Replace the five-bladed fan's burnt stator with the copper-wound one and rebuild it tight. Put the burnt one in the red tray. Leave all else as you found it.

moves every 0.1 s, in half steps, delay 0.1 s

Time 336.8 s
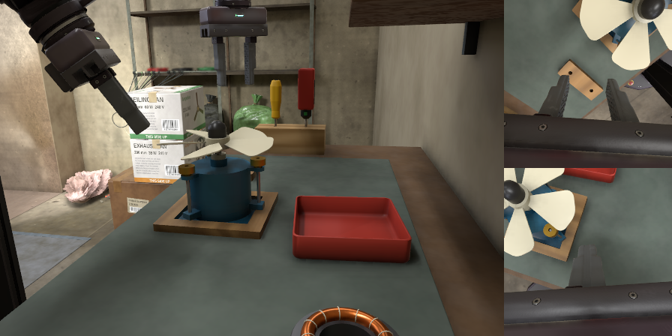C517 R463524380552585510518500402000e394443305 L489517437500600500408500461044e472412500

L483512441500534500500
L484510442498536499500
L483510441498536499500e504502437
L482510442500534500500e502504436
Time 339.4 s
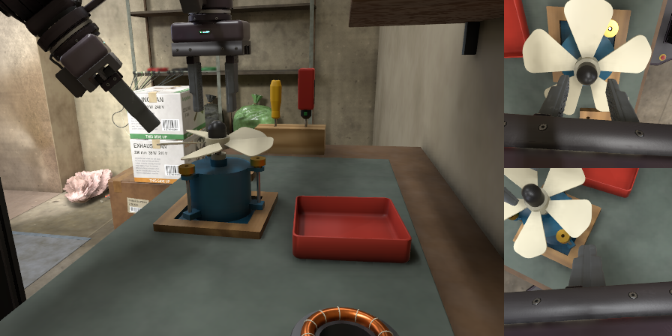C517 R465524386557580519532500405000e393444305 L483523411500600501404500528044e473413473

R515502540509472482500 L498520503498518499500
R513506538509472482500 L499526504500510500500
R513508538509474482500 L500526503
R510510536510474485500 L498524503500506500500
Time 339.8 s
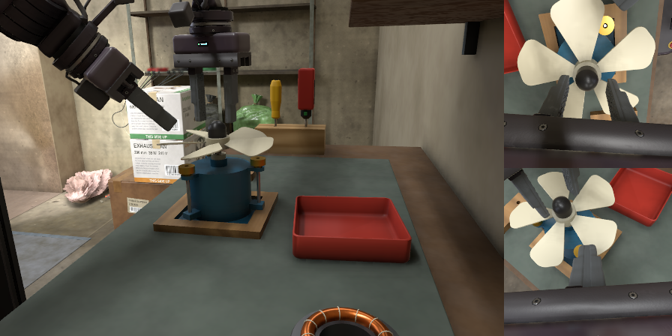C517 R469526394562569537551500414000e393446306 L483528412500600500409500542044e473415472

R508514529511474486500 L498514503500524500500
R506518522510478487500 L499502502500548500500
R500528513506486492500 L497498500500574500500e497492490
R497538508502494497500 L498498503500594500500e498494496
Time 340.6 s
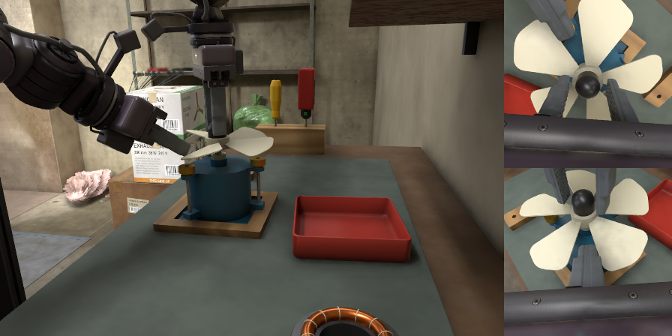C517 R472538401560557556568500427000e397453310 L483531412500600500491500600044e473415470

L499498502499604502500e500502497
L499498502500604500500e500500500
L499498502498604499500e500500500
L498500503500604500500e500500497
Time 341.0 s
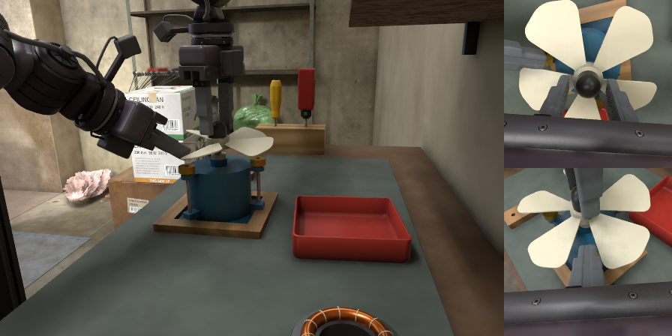C517 R472538401560557556568500427000e397453309 L483531411500600500565500576044e473415470

L498498503500604500500e500500497
L498498503500604500500e500504497
L499498502500604500500e500504497
L499498502500604500500e500504497
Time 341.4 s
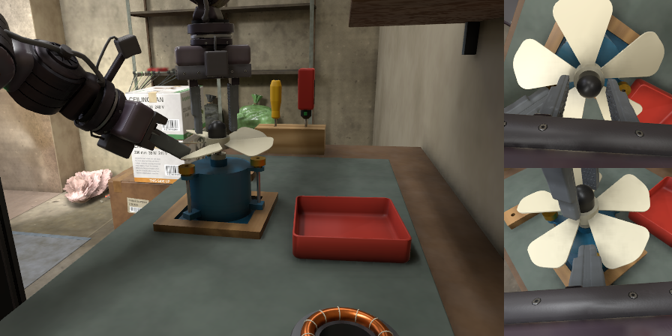C517 R472538401560557556568500427000e397453309 L483531412500600500599500516044e472415470

L498498503500604500500e500502497
L498500503500604500500e502506501
L498500503500604500500
L498500503500602500500
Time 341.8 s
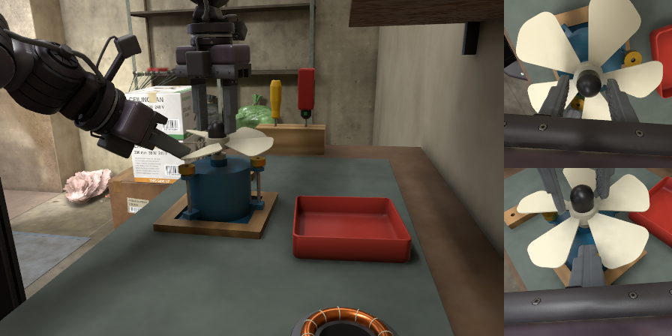C517 R472538400560557556568500427000e397453309 L483531411500600500580500440044e473415470

L499498502500584500500
L499498502500560500500
L498498503500532500500
hold
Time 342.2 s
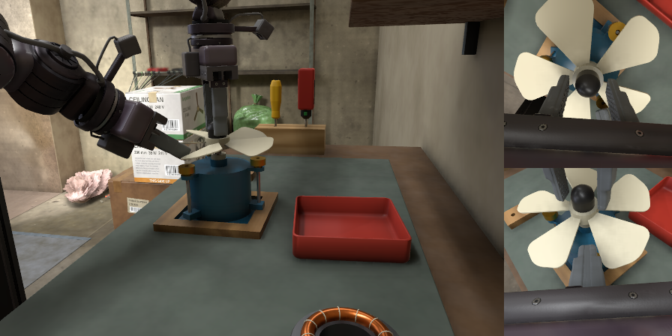C517 R472538400560557556568500427000e397453310 L483531411500600500526500403044e471410466

L499498504
hold
L499498502500498500460
L499500502498498499460
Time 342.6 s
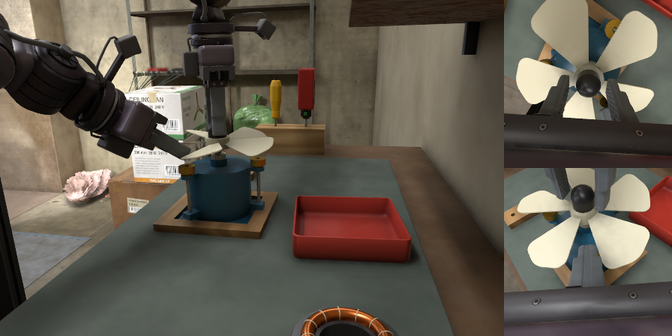C517 R472538401560557556568500427000e397453310 L483531412500600500525500403044e471410466

L500502503498496499460
L499502504500492500500
L498500503500488500500
L499498502500472500462
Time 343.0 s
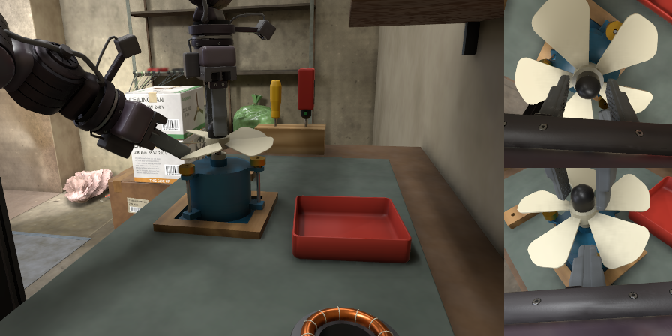C517 R472538401560557556568500427000e397453310 L483532412500600500528500404037e471411466

L499500502500452500500
L499500502498424499500
L499502502498402499500
L500502503499394502500
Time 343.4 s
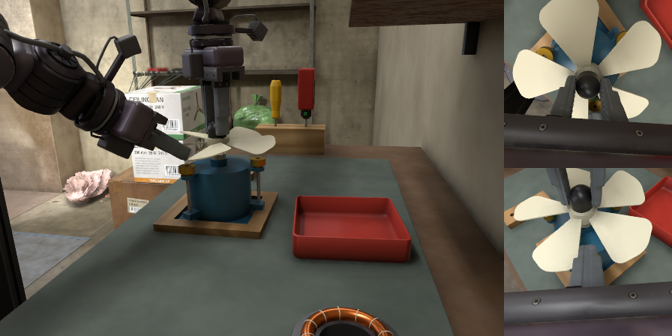C517 R472538400560557556568500427000e397453309 L483532412500600500569500427028e473416470

L499504502497392500500
L499504502498392499500
L499504504500392500500
L499504504500392500500
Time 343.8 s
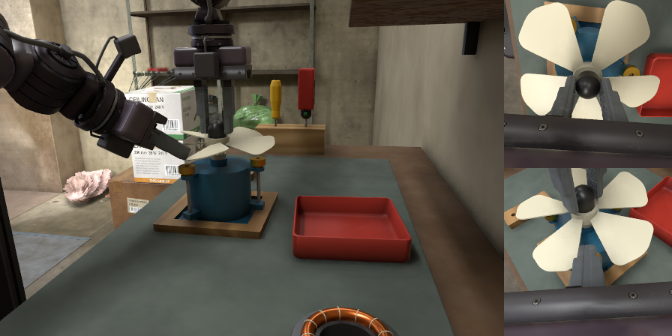C517 R472538401560557556568500427000e397453310 L483532411500600500600500501028e474424475

L498504503500394500500
L498504503500394500500
L498504503500392500500
L498504503499392502500
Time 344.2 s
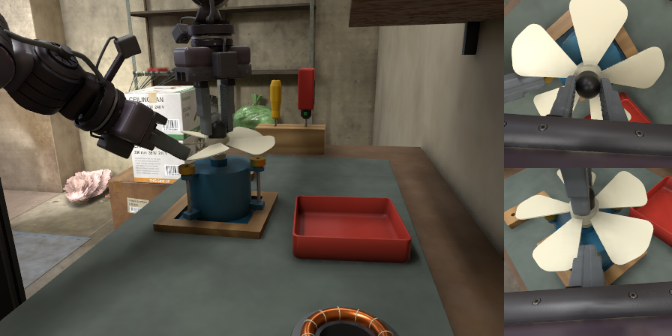C517 R472538401560557556568500427000e397453310 L483532411500600500567500574028e474432478

L498504503499392502500
L498504503500392500500e496528505
L498504503500394500500
L498504503500394500500e498512503
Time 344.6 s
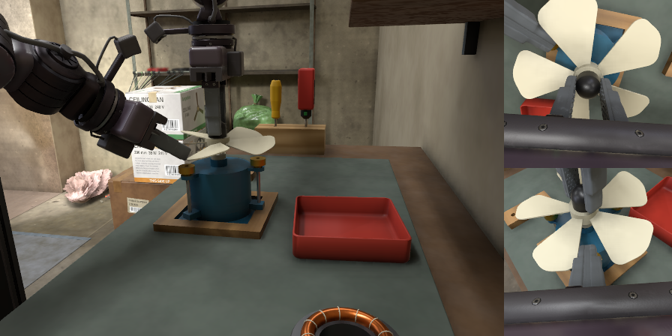C517 R472538401560557556568500427000e397453309 L483532411500600500491500600028e473438480

L498504503498392499500e499508502
L498504503498392499500e500502497
L499504502499392502500e500500497
L499504502499392502500e500500497
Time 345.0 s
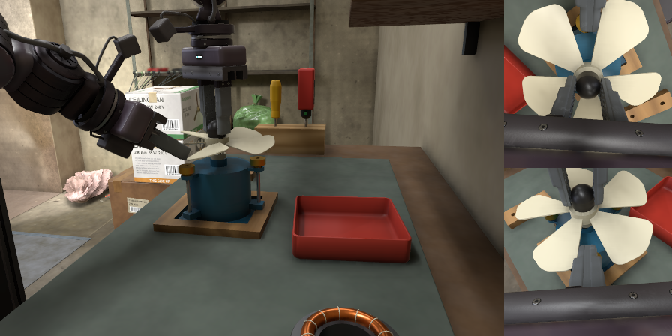C517 R472538401560557556568500427000e397453309 L483532412500600500421500561028e473438480

L499504502500394500500e499504494
L498504503498392499500e500502500
L498504503498392499500e499508502
L499504502500392500500e498504499
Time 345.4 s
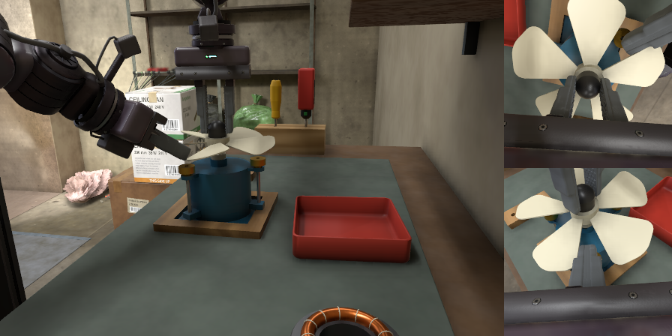C517 R472538401560557556568500427000e397453309 L483532412500600500401500483028e473438480

L500504503500392500500e499500494
L498504503500392500500e500502497
L498504503500396500500
L498504503500416500500
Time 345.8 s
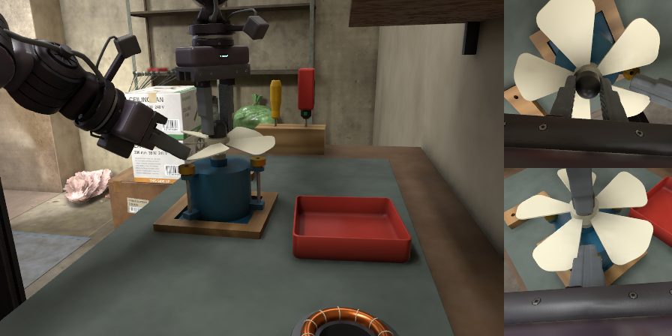C517 R472538401560557556568500427000e397453309 L483532411500600500437500422028e473438480

L499504504500438500510
L498504503500464500500
L498504503500484500500
L498504503500494500500
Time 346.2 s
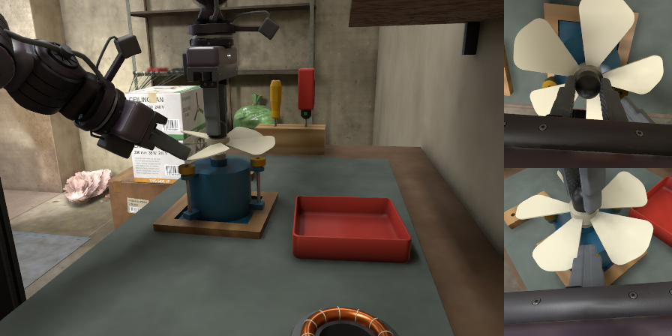C517 R472538401560557556568500427000e397453309 L483532411500600500482500402032e473442481

L499502502498498499500
hold
L498498503
hold
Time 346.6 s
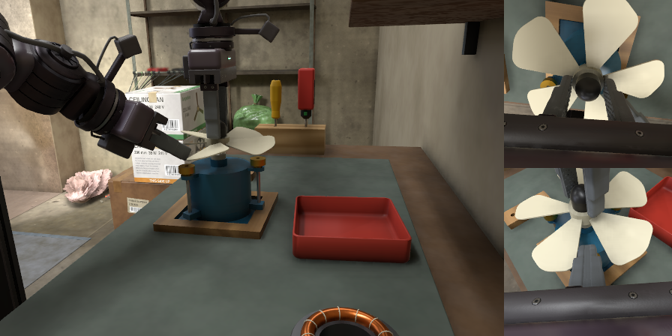C517 R472538401560557556568500427000e397453309 L483533411500600500484500401038e473442481

hold
hold
L499498502500524500500e502486494
L498498503500550500500
L498498503500576500500
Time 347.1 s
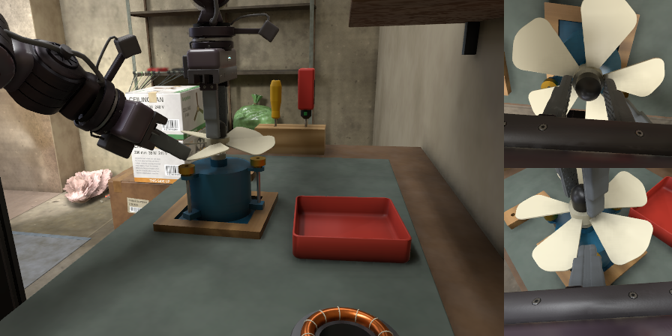C517 R472538401560557556568500427000e397453309 L484532411500600499477500403038e473441481

L498498503500598500500
L498498503501606498500e504468488
L499498502500608500500
L499498502500608500500
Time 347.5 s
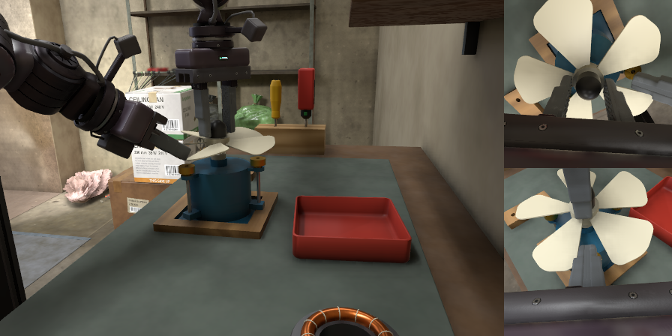C517 R472538401560557556568500427000e397453309 L483532412500600500420500440038e474436480

L498498503500608500500
L498498503500608500500e501468483
L499498502498608499500
L499498502498608499500
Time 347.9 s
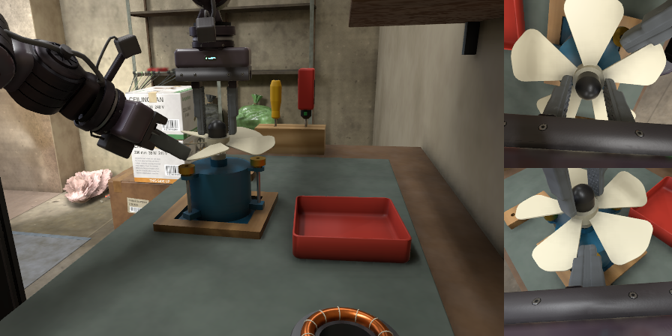C517 R472538401560557556568500427000e397453309 L484532411500600500404500529038e474427476

L498498503501608498500
L498498503501606498500e497462478
L498498503500608500500
L499496502500608500500
